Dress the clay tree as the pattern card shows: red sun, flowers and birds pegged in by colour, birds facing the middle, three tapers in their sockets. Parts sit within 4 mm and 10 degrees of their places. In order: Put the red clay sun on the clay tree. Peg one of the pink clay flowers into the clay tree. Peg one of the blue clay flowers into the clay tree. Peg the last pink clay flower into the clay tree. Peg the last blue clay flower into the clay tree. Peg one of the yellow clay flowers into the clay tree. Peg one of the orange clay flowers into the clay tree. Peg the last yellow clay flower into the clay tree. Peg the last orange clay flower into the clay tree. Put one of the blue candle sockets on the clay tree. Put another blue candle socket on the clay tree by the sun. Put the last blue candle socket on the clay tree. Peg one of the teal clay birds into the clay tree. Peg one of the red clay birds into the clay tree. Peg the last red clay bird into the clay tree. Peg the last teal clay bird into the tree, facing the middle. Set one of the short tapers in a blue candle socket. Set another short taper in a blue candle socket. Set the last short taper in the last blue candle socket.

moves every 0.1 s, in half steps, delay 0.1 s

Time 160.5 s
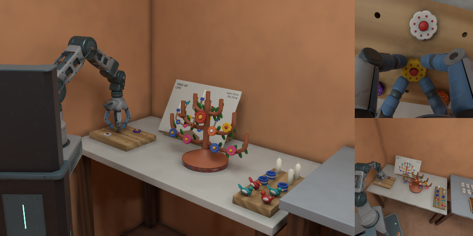C518 R426662722500600501471499596035t500473656i528500657m500527657r474500657e398555670

R519458480500500498500
R532452462505498495500
R543444441514494490500
R549440426518490484500
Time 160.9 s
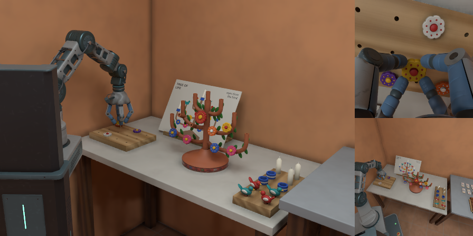C518 R431653716503600504470497595035t500473656i528500657m500527657r474500657e398550665

R550444416521490481500
R549450412521490479500
R547454408521490477500
R547458408522488475500
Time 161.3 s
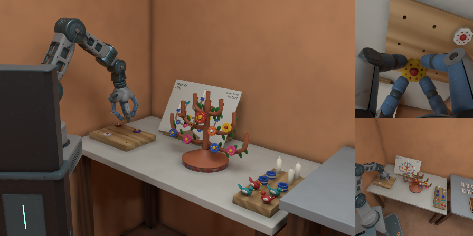C518 R444640696519595523460486591035t500473656i528500657m500527657r474500657e391534641

R549464406522490475500
R552470404519490476500
R552474404519490476500
R555476407520490474500e496498457
